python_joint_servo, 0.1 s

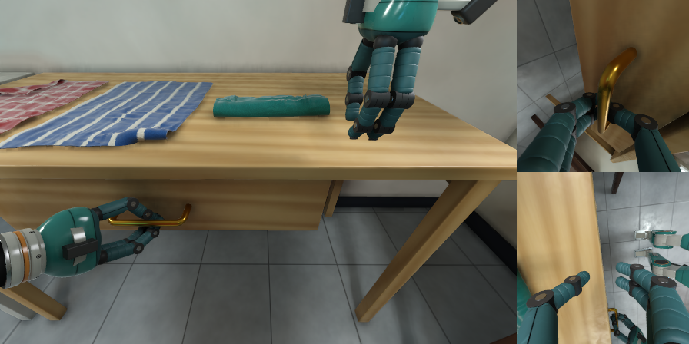R joints 96 59 -74 113 -93 85 78, 447 -132 861, 0 1 -100, -100 6 0, 36, tips 0 -27 145, 12 26 147, -12 26 147. L joints 6 43 -23 111 -144 17 13, 432 193 672, 72 -50 -49, 56 0 83, 0, tips 0 3 143, 12 0 145, -12 -1 145. Torso joints 427. Base. Head 0 38. Camera 189 0 973, 79 0 -61, 0 -100 0
right.servo_j([1.670, 1.029, -1.284, 1.969, -1.617, 1.475, 1.368])
right.gripper.move(0.036)
right.move_thumb(0.000, -0.027, 0.145)
right.move_index(0.012, 0.026, 0.147)
right.move_middle(-0.012, 0.026, 0.147)
left.servo_j([0.106, 0.748, -0.398, 1.930, -2.513, 0.304, 0.223])
left.gripper.move(0.000)
left.move_thumb(0.000, 0.003, 0.143)
left.move_index(0.012, 0.000, 0.145)
left.move_middle(-0.012, -0.001, 0.145)
torso.move(0.427)
base.move(0.000, 0.000, 0.000)
head.move(0.001, 0.661)

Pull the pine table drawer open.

right.servo_j([1.671, 1.032, -1.283, 1.977, -1.618, 1.476, 1.374])
right.gripper.move(0.037)
right.move_thumb(0.000, -0.028, 0.146)
right.move_index(0.012, 0.027, 0.147)
right.move_middle(-0.012, 0.026, 0.146)
left.servo_j([0.052, 0.745, -0.386, 1.966, -2.526, 0.295, 0.213])
left.move_thumb(0.000, -0.017, 0.131)
left.move_index(0.012, 0.017, 0.135)
left.move_middle(-0.012, 0.017, 0.135)
